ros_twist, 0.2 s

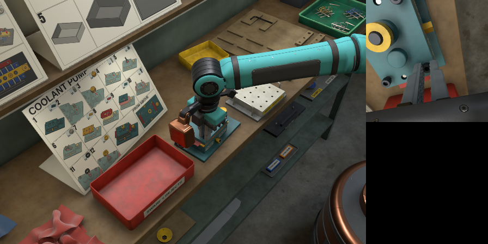R 740 367 79, 0 0 -100, -94 34 0, 11. Camera 455 1112 961, 30 -63 -72, -90 -43 -1

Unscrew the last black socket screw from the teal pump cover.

twist: {linear: {x: 0.001, y: -0.002, z: 0.001}, angular: {x: -0.01, y: -0.01, z: 2.07}}
gripper: {position: 0.000}
